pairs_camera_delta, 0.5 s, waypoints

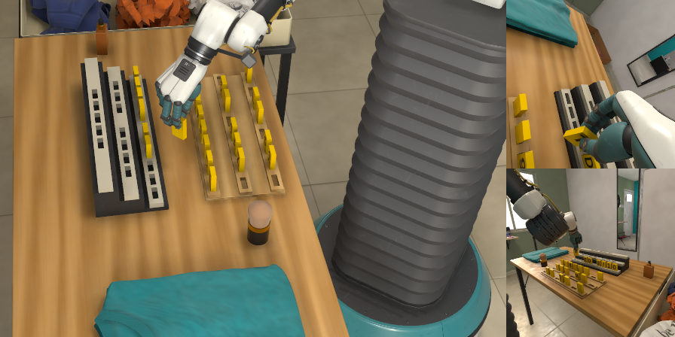R -156 -104 1761, -18 66 73, -57 54 -62, 6, tips 15 36 125, 24 58 126, 7 57 126, -10 42 56, -22 42 51. Base. Camera 1322, 6 -70 -71

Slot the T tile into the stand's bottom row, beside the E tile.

position x=-59 y=+54 z=+11 rotation rx=-2.7 ry=+28.4 rz=+30.1 grip=-6 thumb thumb_x=+2 thumb_y=+15 thumb_z=-5 index index_x=-1 index_y=-7 index_z=-2 middle middle_x=+0 middle_y=-8 middle_z=-3 ring ring_x=+0 ring_y=-1 ring_z=+1 little little_x=+1 little_y=-1 little_z=+1 | base forward=+0 left=+0 turn_left=+0.0
